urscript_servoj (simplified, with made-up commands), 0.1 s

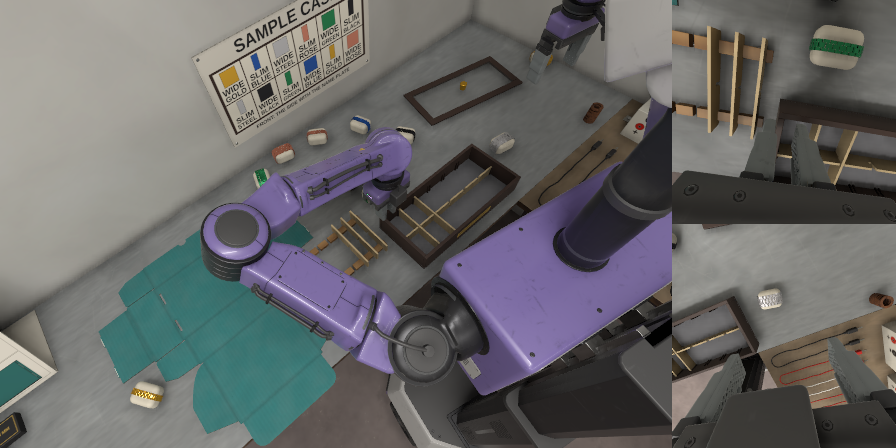R joints 170 -19 -31 111 47 -84 -13, 411 -355 269, 0 0 -100, 0 -100 0, 94. L joints 116 38 67 124 -51 -87 -64, 383 88 93, 1 -1 -100, 19 -98 1, 20. Torso joints 655. Base. Camera -12 357 846, 48 -17 -86, -48 -87 -10
right: servoj([2.9612, -0.3298, -0.5458, 1.9386, 0.8237, -1.4741, -0.2271])
right: rq_move(0)
left: servoj([2.0273, 0.6612, 1.1680, 2.1584, -0.8869, -1.5228, -1.1119])
left: rq_move(200)
set_torso([0.655])
set_base([0.000, 0.000, 0.0000])

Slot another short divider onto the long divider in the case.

right: servoj([2.9621, -0.3311, -0.5458, 1.9382, 0.8235, -1.4749, -0.2262])
left: servoj([2.0392, 0.8672, 1.1142, 2.1990, -0.9126, -1.5842, -1.2386])
set_base([0.000, 0.000, -0.0004])
